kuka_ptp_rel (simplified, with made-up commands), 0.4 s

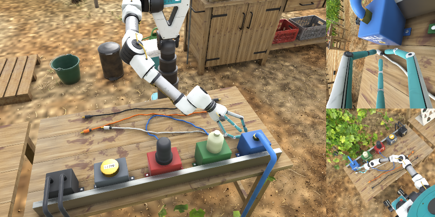R joints 83 14 -120 62 -28 12 -63, 736 175 815, 38 68 -63, -30 -55 -78, 29, tips 0 -21 199, 18 11 200, -18 11 199. Torso joints 334. Base. Camera 1381 -362 1705, -70 16 -69, 24 97 -1

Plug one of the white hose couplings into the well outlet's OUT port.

PTP_REL {A1 -1.38, A2 -2.68, A3 0.08, A4 -4.41, A5 0.51, A6 2.44, A7 -0.83}
GRIP(29.5)
